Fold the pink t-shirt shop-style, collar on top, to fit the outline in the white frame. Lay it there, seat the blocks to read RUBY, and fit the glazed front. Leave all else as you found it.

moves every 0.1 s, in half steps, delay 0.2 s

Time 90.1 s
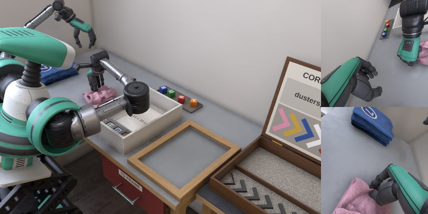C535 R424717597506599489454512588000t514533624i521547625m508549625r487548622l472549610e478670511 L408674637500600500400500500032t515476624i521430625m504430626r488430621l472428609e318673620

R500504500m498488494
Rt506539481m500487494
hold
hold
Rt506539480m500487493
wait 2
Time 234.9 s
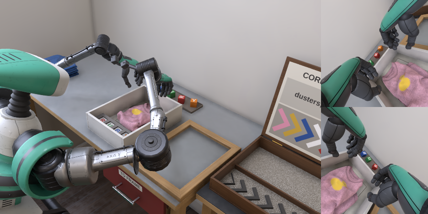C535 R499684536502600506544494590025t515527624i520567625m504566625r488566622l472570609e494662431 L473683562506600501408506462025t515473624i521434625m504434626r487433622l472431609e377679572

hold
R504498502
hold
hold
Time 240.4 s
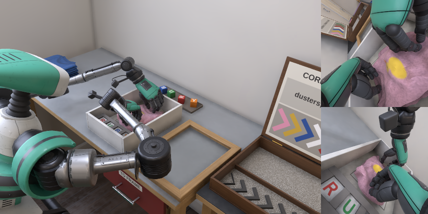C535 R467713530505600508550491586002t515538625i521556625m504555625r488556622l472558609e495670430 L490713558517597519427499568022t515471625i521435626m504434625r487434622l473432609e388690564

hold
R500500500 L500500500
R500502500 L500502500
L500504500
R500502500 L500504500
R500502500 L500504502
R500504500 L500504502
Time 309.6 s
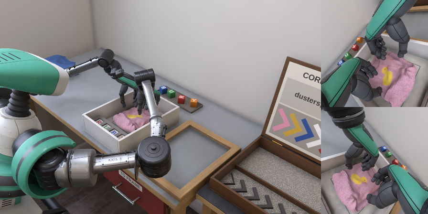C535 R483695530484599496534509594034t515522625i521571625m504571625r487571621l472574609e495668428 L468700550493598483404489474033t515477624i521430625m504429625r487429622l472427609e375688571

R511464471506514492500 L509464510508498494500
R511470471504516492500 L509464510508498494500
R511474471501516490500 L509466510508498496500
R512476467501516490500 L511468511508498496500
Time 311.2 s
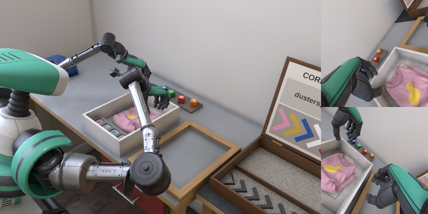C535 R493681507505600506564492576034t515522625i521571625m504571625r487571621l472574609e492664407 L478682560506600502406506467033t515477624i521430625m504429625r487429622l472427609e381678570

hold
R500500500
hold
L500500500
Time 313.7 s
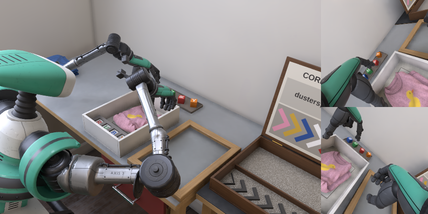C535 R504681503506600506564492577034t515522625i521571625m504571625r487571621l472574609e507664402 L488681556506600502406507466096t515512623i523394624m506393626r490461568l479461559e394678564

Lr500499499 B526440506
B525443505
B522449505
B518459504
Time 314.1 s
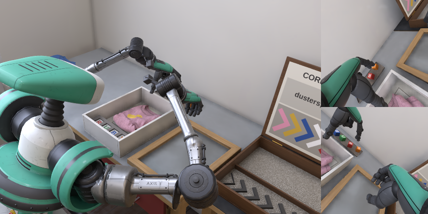C535 R528681495505600506562492578034t515522625i521571625m504571625r487571621l472574609e532664394 L511682548506600502407506465096t515512623i523394624m506393626r490460566l479461559e416678554

B513470503
B507484501
hold
hold
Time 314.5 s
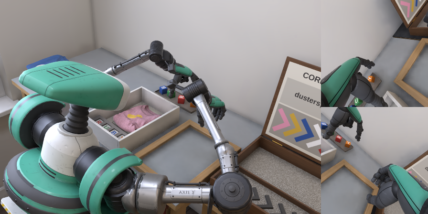C535 R543681490505600507562492578034t515522625i521571625m504571625r487571621l472574609e545664390 L525682543506600502407506464096t515512623i523394624m506393626r490460566l479461559e428678549

hold
hold
hold
hold
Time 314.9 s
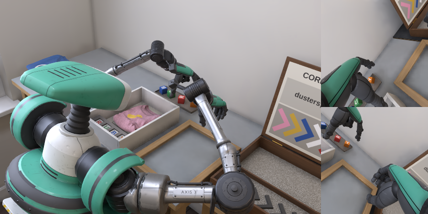C535 R542681490505600506562492578034t515522625i521571625m504571625r487571621l472574609e545664390 L525681543506600502407506464096t515512623i523394624m506393626r490460566l479461559e428678549

hold
L498498508500494500500t500497501i500503501m500504500
L501500516500490500500t500491502i500509501m500509500
L503502522500484500500t500488501i500511501m500511500
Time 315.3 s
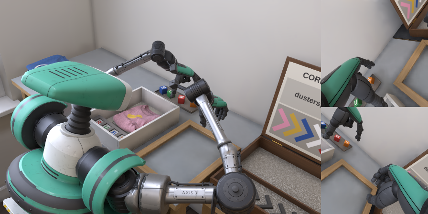C535 R542681490505600506562492578034t515522625i521571625m504571625r487571621l472574609e545664390 L525681543506600502407506463096t515512623i523394624m506394626r490460566l479461559e428678549

L501502526500482500500t500488501i500511500m500511500
L501502528500480502500t500490500i500510500m500512500
L502502532500478502500t500490500i500511500m500512500
L504504532500478502500t500491500i500510500m500512500
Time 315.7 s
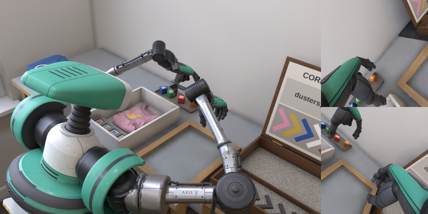C535 R543681490505600506562492578034t515522625i521571625m504571625r487571621l472574609e545664390 L525682547506600502412506453076t515498625i523409626m506407626r490460566l479461559e429677548

L502506534500476500500t500491500i500504500m500505500
L502508536500474500500t500498500i500504500m500504500
L500510538500474500500t500498500
L502510538500474502500t500499499m500502499
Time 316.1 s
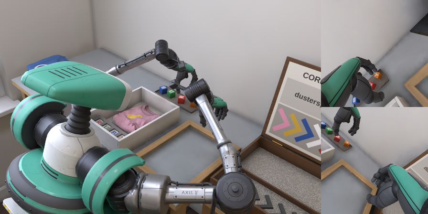C535 R543681490505600506562492578034t515522625i521571625m504571625r487571621l472574609e545664390 L526683554504600503420505440053t515487625i523419626m506420626r490460566l479461559e430676548

L500512538500472502500t500489498i500505499m500506498r500500498l500500499
L500512538500472502500t500500499i500501500m500500499r499500500l500500501
L500512536500472500500t500502500i501499500m500498501l500500501
L500514536498474500500r500500501
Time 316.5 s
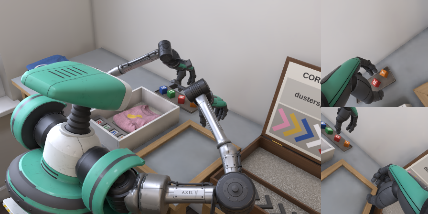C535 R543681490505600506562492578034t515522625i521571625m504571625r487571621l472574609e545664390 L526685562502600503433504425043t515481624i523424625m506424624r490460565l478461559e432676547

L500518536498474500500
L498522536498474502500i500499500
L498524532500474502500
L500526530500476500500
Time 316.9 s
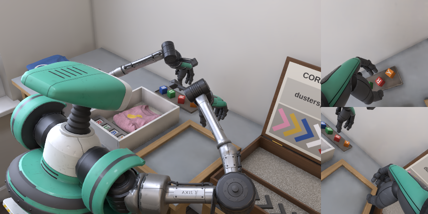C535 R543681490505600506562492578034t515522625i521571625m504571625r487571621l472574609e545664390 L526689569502600502448502414049t515485624i524422625m506421625r490460566l478461560e434675545

L500528530498478500500
L497528528498480500500
L497524524500482500500
L499522520500484500500e506498496
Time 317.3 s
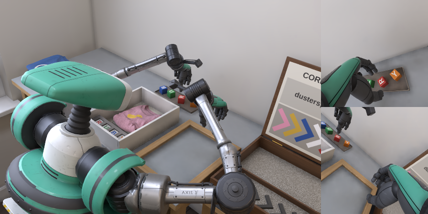C535 R543681490505600506562492578034t515522625i521571625m504571625r487571621l472574609e545664390 L526694575501600501462501408050t515486624i524421625m506421625r490460566l478461560e436676544

L499518516500486500500
L499510510
L498504504500496500500
hold
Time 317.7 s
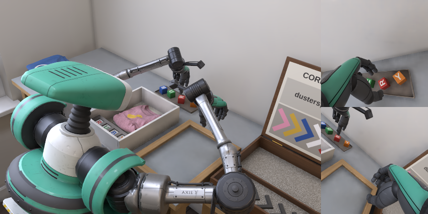C535 R543681490505600506562492578034t515522625i521571625m504571625r487571621l472574609e545664390 L525698579500600500473500404050t515486624i524421625m506421625r490460566l478461560e437676543

hold
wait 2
L500506502
L502512504
L502520506500502502500
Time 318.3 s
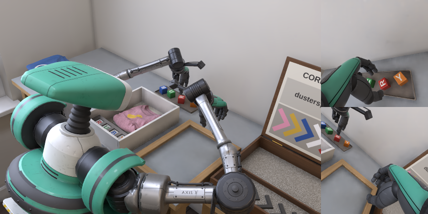C535 R543681490505600506562492578034t515522625i521571625m504571625r487571621l472574609e545664390 L525699580500600500474500403050t515486624i524421625m506421625r490460566l478461560e438677543

L502522506
L502524504
L502524504
L500526502
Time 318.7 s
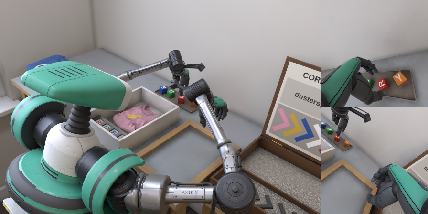C535 R543681490505600506562492578034t515522625i521571625m504571625r487571621l472574609e545664390 L526703581499600500473500404050t515486624i524421625m506421625r490460566l478461560e438678543

L500528502498500500500
L500528500
L500524500
L498520500
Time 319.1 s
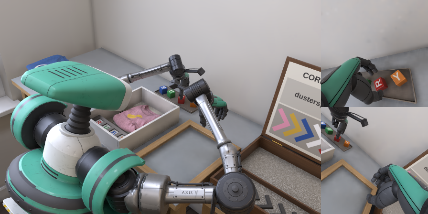C535 R543681490505600506562492578034t515522625i521571625m504571625r487571621l472574609e545664390 L526709582499600500473499404050t515486624i524421625m506421625r490460566l478461560e438681543

L498516500
L500510500
hold
hold
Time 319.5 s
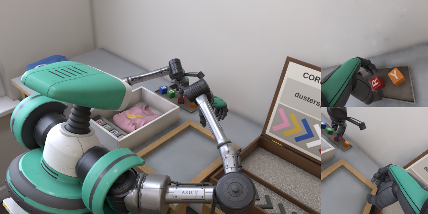C535 R543681490505600506562492578034t515522625i521571625m504571625r487571621l472574609e545664390 L526713582499600499473499404050t515486624i524421625m506421625r490460566l478461560e437683543

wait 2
L496498500t500497500i500503500m500503500
L494496500t500495500i500505500m500505500
L494496500t500495500i500505500m500505500
L494498498t500496500i500505500m500505500
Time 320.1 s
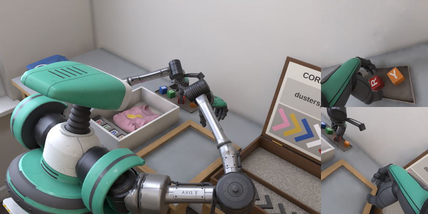C535 R543681490505600506562492578034t515522625i521571625m504571625r487571621l472574609e545664390 L525713582499600500473499404047t515484624i524423625m506423625r490460566l478461560e437683543

Lt500496500i500505500m500505500
Li500505500m500505500
Lt500497500i500506500m500505500
Lt500497500i500506500m500505500
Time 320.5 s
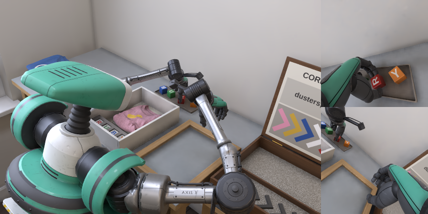C535 R543681490505600506562492578034t515522625i521571625m504571625r487571621l472574609e545664390 L525713582500600500473499404035t515479624i524430626m506430625r490460566l478461560e436683544

Lt500496500i500506500m500505500
Lt500501500i500501500m500506500
Lt500497499i499502499m500502499
Lt500491498i499504498m500502498r500500498l501500498
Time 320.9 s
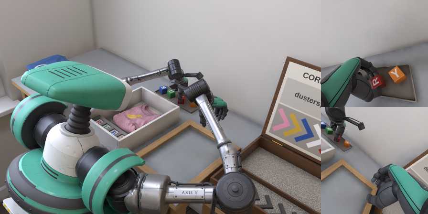C535 R543681490505600506562492578034t515522625i521571625m504571625r487571621l472574609e545664390 L525713582499600499473499404028t515477624i524435626m506435626r490460566l478461560e436683544

Lt501485497i499506498m500504497r500500497
Lr500500497l501500497
Lm500506498r500500497
Li499507498r500500497l501500498
